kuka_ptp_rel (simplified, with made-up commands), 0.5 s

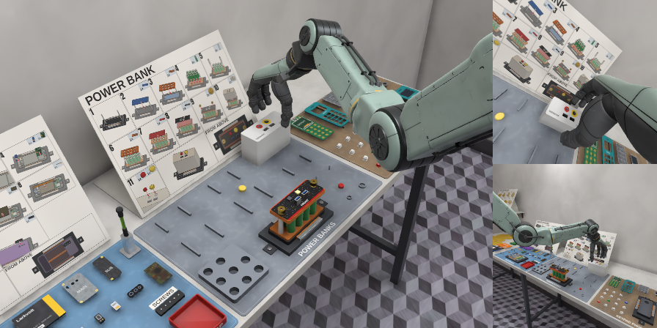R joints 21 33 65 17 -66 -28, 754 -185 954, -1 1 -100, 100 8 -1, 72, tips 20 11 149, 28 102 150, 5 102 150, -16 102 145. Torso joints 780. Base. Camera -53 497 1665, 62 -46 -64, -62 -79 -3

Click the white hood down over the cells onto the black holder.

PTP_REL {A1 0.42, A2 6.16, A3 -13.12, A4 3.91, A5 5.09, A6 -7.46}
GRIP(71.2)
